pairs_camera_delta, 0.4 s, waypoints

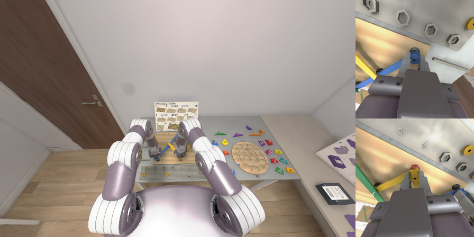R 23 308 961, 0 67 74, -79 46 -42, 24. L -167 320 967, 0 66 75, -98 14 -12, 24. Base. Camera 978, 0 -67 -74

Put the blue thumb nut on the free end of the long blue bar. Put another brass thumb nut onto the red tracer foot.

R: position x=+0 y=+0 z=+2 rotation rx=+0.3 ry=-20.8 rz=-22.9 grip=+15 | L: position x=+0 y=+1 z=+1 rotation rx=-0.5 ry=-20.9 rz=-23.0 grip=+15 | base forward=+0 left=+0 turn_left=+0.0
